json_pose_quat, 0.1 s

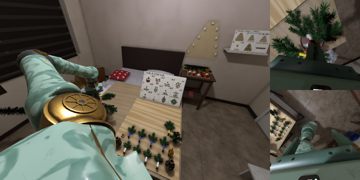R 337 -236 544, 0 0 -100, 0 -100 0, 110. L 121 701 237, -6 -4 -100, -99 14 6, 11. Base. Head 59 36. Camera 77 74 731, 42 69 -59, 85 -52 0
{"right": {"position": [0.337, -0.236, 0.544], "rotation": [0.000, -1.000, -0.001, 0.002], "gripper": 0.110}, "left": {"position": [0.121, 0.701, 0.237], "rotation": [0.037, 0.656, -0.754, -0.005], "gripper": 0.011}, "base": [0.000, 0.000, 0.000], "head": [1.024, 0.631]}

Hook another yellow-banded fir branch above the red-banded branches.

{"right": {"position": [0.337, -0.235, 0.544]}, "left": {"position": [0.121, 0.701, 0.236], "rotation": [0.036, 0.655, -0.754, -0.005], "gripper": 0.023}}
